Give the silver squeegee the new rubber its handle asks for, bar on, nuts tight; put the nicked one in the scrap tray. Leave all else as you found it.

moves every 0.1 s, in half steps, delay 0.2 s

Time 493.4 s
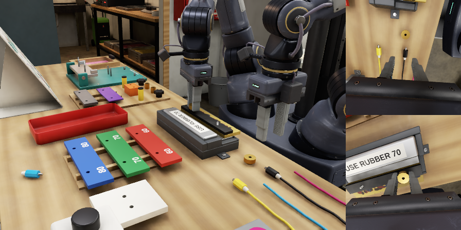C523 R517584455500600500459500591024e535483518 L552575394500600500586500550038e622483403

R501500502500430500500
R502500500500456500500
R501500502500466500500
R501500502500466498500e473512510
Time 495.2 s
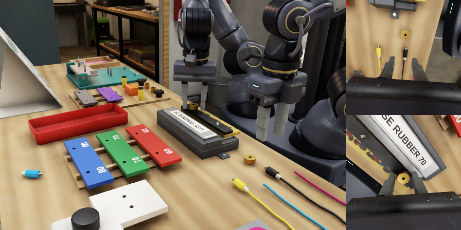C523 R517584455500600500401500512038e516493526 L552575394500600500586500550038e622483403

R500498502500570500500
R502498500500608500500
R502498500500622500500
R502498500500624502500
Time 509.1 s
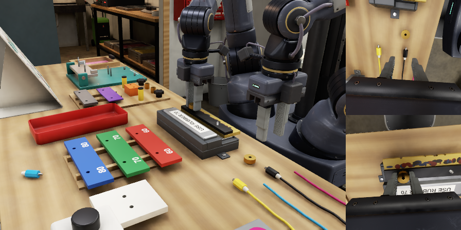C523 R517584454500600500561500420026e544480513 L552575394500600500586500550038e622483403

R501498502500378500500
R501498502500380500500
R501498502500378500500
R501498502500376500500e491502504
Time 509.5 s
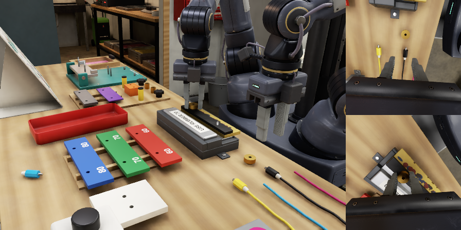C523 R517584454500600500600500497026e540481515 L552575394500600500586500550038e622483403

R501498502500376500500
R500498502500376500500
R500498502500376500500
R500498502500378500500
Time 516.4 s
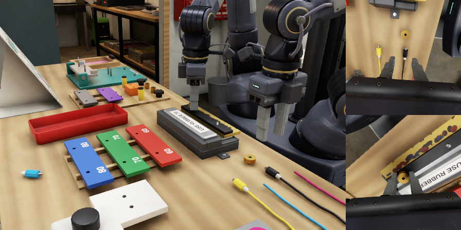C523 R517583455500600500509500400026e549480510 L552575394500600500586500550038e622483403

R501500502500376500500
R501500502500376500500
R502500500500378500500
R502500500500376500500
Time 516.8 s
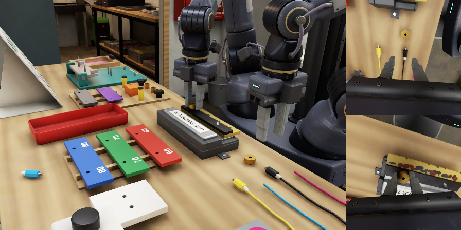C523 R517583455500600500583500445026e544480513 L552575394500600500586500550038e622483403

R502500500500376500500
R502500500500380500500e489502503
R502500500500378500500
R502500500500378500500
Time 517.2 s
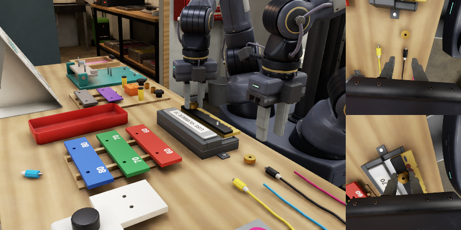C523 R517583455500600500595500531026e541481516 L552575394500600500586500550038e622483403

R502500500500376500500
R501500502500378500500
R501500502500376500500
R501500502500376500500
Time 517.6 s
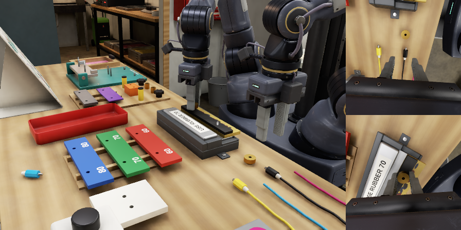C523 R517583455500600500535500594026e538482517 L552575394500600500586500550038e622483403

R501500502500376500500
R501500502500378500500e491504504
R501500502500380500500
R502500500500410500500
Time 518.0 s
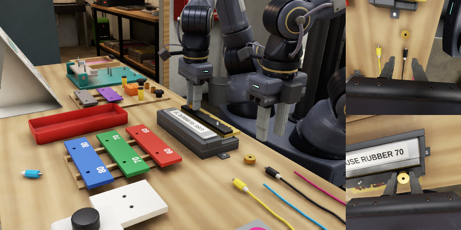C523 R517583455500600500459500591026e535483519 L552575394500600500586500550038e622483403

R501500502500446500500
R501500502500464500500
R501500502500468500500e482508506
R501500502500468500500e455520515
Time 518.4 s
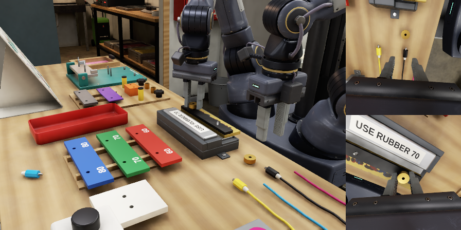C523 R517583455500600500410500544026e533484520 L552575394500600500586500550038e622483403

R501500502500468500500e434534525
R501500502500468500500e423544528
R501498502500474500500e433542522
R502492500500486500500
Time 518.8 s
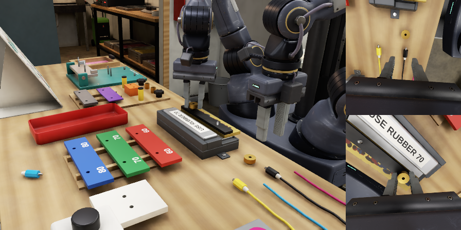C523 R517583455500600500402500521026e525488523 L552575394500600500586500550038e622483403

R502488500e488510507
R501490502500500500500
hold
hold
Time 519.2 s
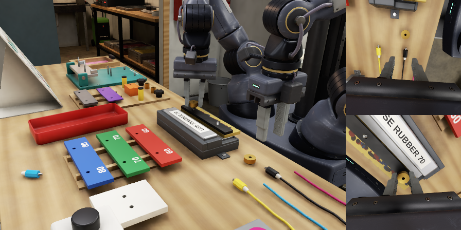C523 R517582455500600500401500512026e517493527 L552575394500600500586500550038e622483403

hold
R502490500 L502500500500500500497
R501482502500504500500e502500509 L501500504
R492480516500528500500e514494520 L490500522
R481488534500556500500 L477502544
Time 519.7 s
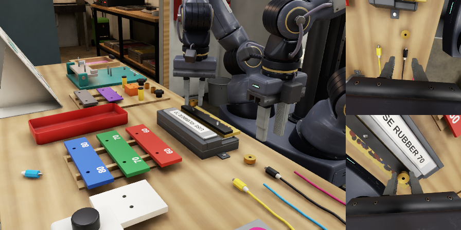C523 R517580455500600500401500512026e517493527 L552575394500600500586500550037e622483403

R472494553500586500500 L460504568
R466498562500604500500 L450506584
R462498567500612500500 L443508595
R462500567500614500500 L442508601
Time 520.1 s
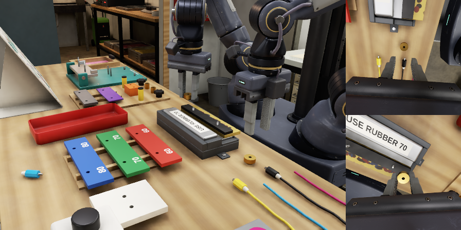C523 R512578463500600500417500556026e523490533 L546576404501600500586500550035e617482405

R468504562502612500500 L444508597
R472512555502614500500 L443508597e430498550
R480534540502614500500 L443508595
R488550522501608502500 L449506588
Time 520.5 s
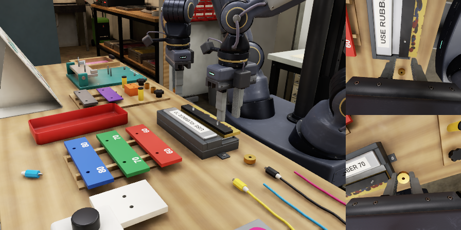C523 R505579476500600500486500599026e535486539 L534577425501600500586500550035e603480411

R496556509501594502500 L460504570
R501550502500574500500 L473502549
R504540499500546500500 L487502528
R502528499 L496500507
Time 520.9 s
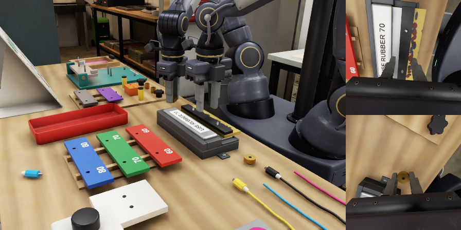C523 R502590481500600501556499583026e533487538 L524579442501600500586500550035e590481422

R502518499
R504512499
hold
R502500500
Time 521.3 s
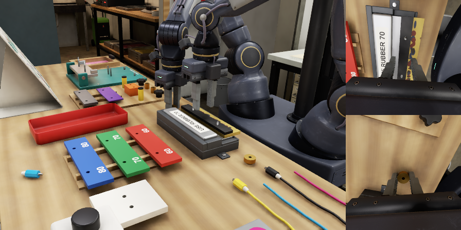C523 R502596481500600501567499575026e528488536 L523579444500600500586500550035e588482424

hold
hold
hold
hold
L502498499
hold
hold
hold
R502500500500500500512
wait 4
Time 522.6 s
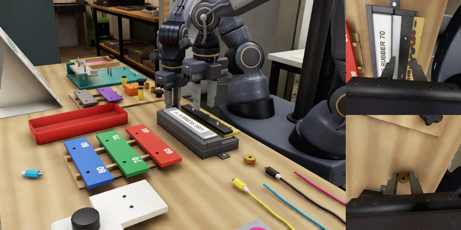C523 R502596481500600500566499575026e528488536 L523579444500600500586500550035e588482424

hold
R502486499 L502506499
R502466499 L504518499
R500450502500514502500 L504526499
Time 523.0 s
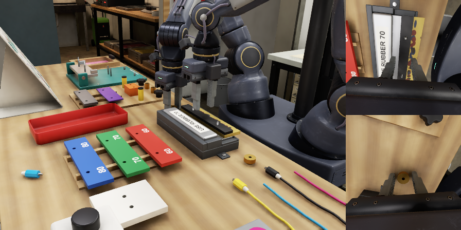C523 R502596481500600500566499575038e528488536 L523579444500600500586500550035e588482424

R499444504500538500500 L504528499
R495440511500546500500 L502524500
R489436520500536500500 L502518500
R486442523500522500500 L502510500
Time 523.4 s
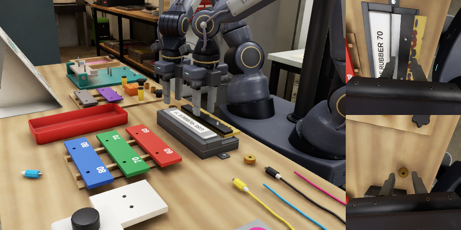C523 R502589481500600500572500570038e535486538 L523583444500600500586500550035e586482424

R488454522500512500500
R492472515
hold
hold
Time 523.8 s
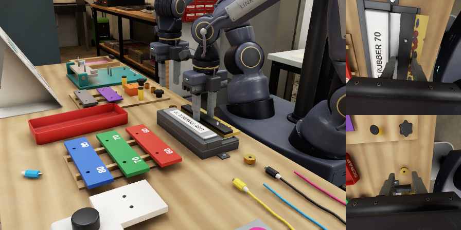C523 R499576485500600500586500550038e544484541 L523587444501600500586500550035e584483425

L502500500
hold
hold
hold
R504498499
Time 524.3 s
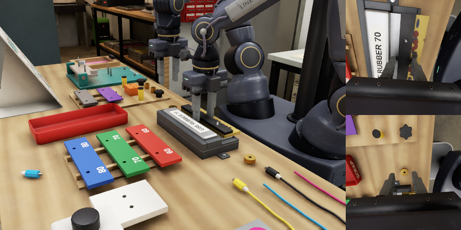C523 R499574486500600500586500550038e545484541 L523587444500600500586500550035e584483425

hold
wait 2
R502500499500500500521 L502498499500502500465
hold
hold
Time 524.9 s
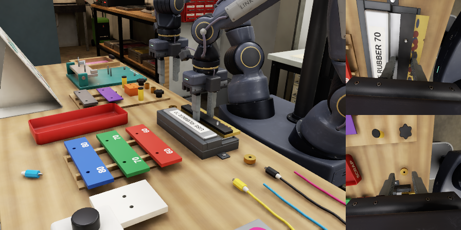C523 R499574486500600500586500550038e545484541 L523587444500600500586500550035e584483425

R502498500
hold
hold
hold
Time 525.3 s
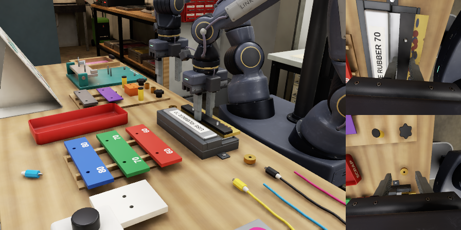C523 R499574486500600500586500550059e545484541 L523587444501600500587500550025e584483425

hold
L502492500
L502482500
L504468501
L504460501
L509456490
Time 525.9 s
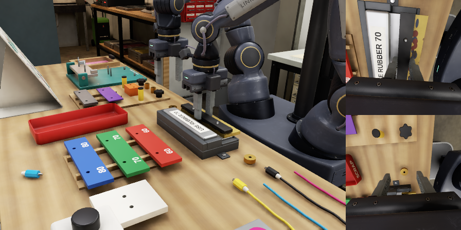C523 R499574486500600500586500550059e545484541 L523585444500600500587500550025e585483424

L517460473
R511500488 L534470447
R525502467 L551486422
R542506440 L559496404
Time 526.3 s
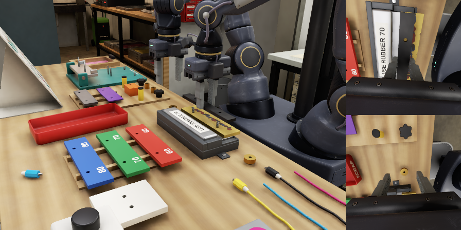C523 R499574486500600500586500550059e545484541 L525577442500600500587500550025e591481421

R558508416 L563498396
R570510404 L563498396
R573510399 L565498399
R573510399 L564500401
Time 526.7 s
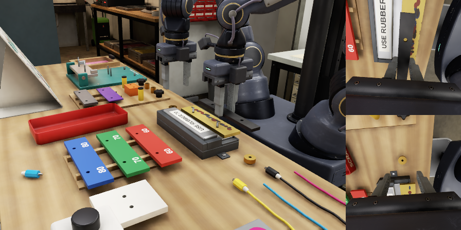C523 R507576474500600500586500550059e539485538 L535575423500600500587500550025e604480411

R573510401e436518418 L561498404
R561508414 L552498418
R548508434 L538498438
R531504460 L524498463
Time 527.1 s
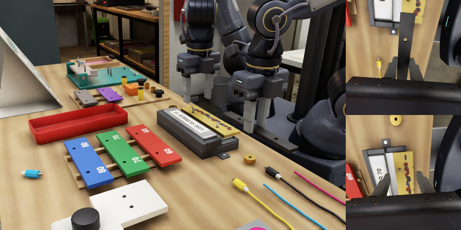C523 R521578453500600501586500550059e525488524 L548575401500600501587499550025e618482404

L512498485
R502500499
hold
hold
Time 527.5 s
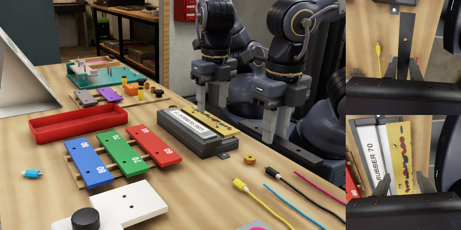C523 R528579443500600501586500550059e521490514 L554575392500600500587500550025e623483403

R501498502
hold
R501498504 L500498502
R499498504
hold
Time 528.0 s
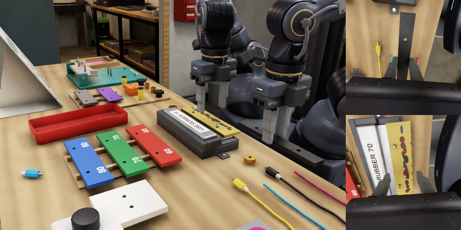C523 R528579443500600500586500550059e521490514 L554575392501600500587499550025e623483403

L501498502
hold
R501500502
R500512502
R500524502
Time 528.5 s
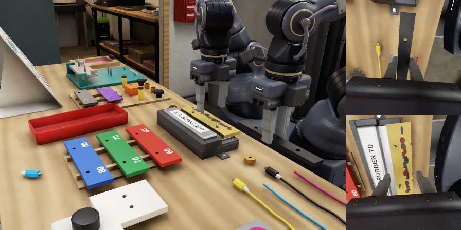C523 R528579443500600500586500550059e521490514 L553575392501600500587499550025e623483403

R500532502
R500536500
R502530500
R501520502
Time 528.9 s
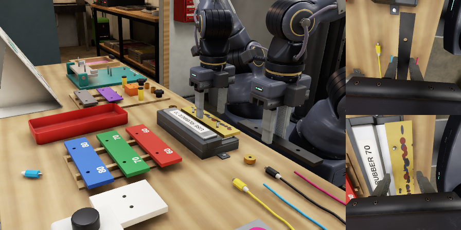C523 R527585443500600500586500550059e519491513 L553575392501600500587499550025e623483403

R501510502
hold
hold
hold
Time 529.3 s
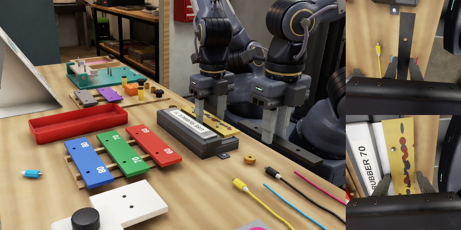C523 R527589443500600500586500550059e518492510 L553575392501600500587499550025e623483403

R501498502500500500460
R501498502500500500460
R500498500500500500460
R500500500
R501500502500500500460
R501500502500500500490
R501492502500500500490
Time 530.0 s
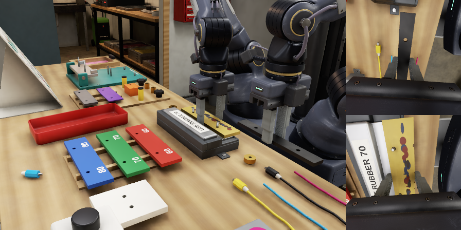C523 R527589443500600500586500550050e517492510 L553575392501600500587499550025e623483403

R501476502500500500490
R502460500
R502448500
R487448503500508502500
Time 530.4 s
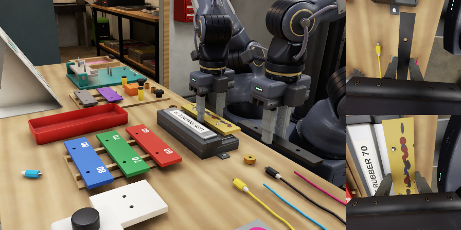C523 R527586443501600500587499550050e518491511 L553575392501600500587499550025e623483403

R458452502500522502500
R427468504500538500500
R398486505500552500500
R381498505500562500500
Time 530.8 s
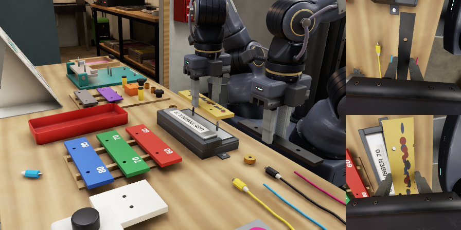C523 R521575443500600500591500541050e521489516 L553575392500600500587500550025e623483403

R375500506500564500500
R377500504500564502500
R375500506500566502500
R375500506500566502500e460530478
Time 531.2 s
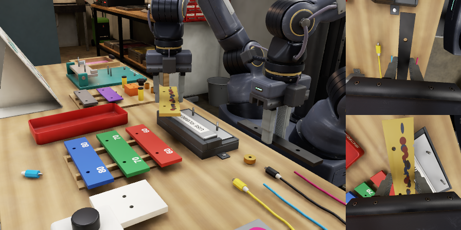C523 R496575445501600500600499498050e518491516 L553575392501600500587500550025e623483403

R375500506500564500500
R373502505500562500500
R375508504501560502500
R379516505501556502500
